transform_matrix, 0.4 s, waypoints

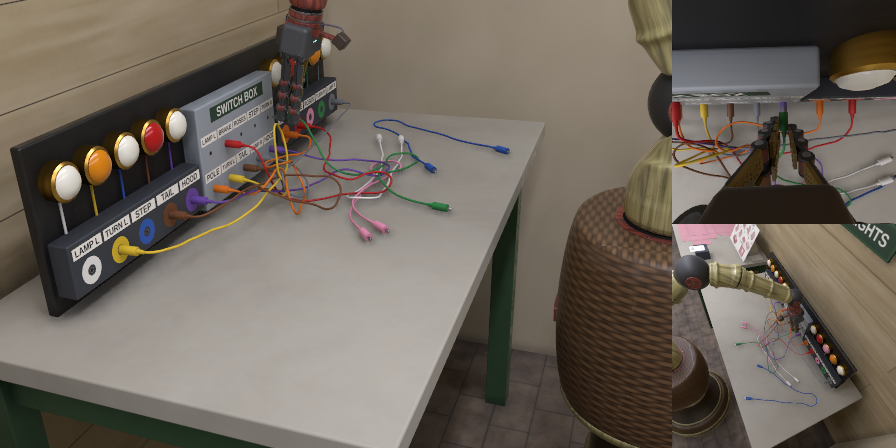R 744 -115 933, 23 0 -97, 1 -100 0, 12. Base. Camera 127 1161 1331, 35 -84 -42, -93 -37 -4
matrix: 0.973 0.013 0.230 0.744 0.013 -1.000 -0.001 -0.115 0.230 0.004 -0.973 0.933; gripper: 0.012
base: 0.000 0.000 0.000

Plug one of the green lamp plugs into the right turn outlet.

matrix: 0.972 0.014 0.234 0.745 0.015 -1.000 -0.001 -0.116 0.234 0.004 -0.972 0.931; gripper: 0.007
